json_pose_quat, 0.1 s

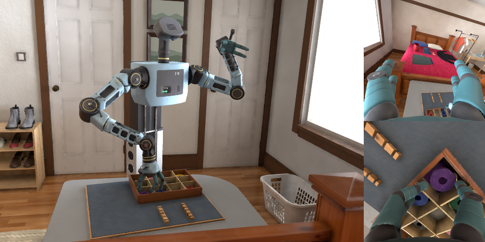R 344 -295 64, 16 6 -99, -92 -35 -17, 51, tips 18 0 127, 19 67 130, -19 92 115, -19 -28 131. L 407 157 711, 80 -59 -13, -56 -80 21, 112, tips 19 66 131, 19 -66 131, -19 -66 131, -19 66 131. Base. Camera 1416 -1171 739, -69 68 -24, 69 72 4
{"right": {"position": [0.344, -0.295, 0.064], "rotation": [0.068, -0.820, 0.566, -0.049], "gripper": 0.051, "thumb": [0.018, 0.000, 0.127], "index": [0.019, 0.067, 0.130], "middle": [-0.019, 0.092, 0.115], "ring": [-0.019, -0.028, 0.131]}, "left": {"position": [0.407, 0.157, 0.711], "rotation": [0.275, 0.734, -0.158, 0.601], "gripper": 0.112, "thumb": [0.019, 0.066, 0.131], "index": [0.019, -0.066, 0.131], "middle": [-0.019, -0.066, 0.131], "ring": [-0.019, 0.066, 0.131]}, "base": [0.000, 0.000, 0.000]}

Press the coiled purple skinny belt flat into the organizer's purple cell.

{"right": {"position": [0.343, -0.295, 0.059], "rotation": [0.069, -0.820, 0.566, -0.049], "middle": [-0.019, 0.092, 0.116]}, "left": {"rotation": [0.275, 0.733, -0.158, 0.601]}}
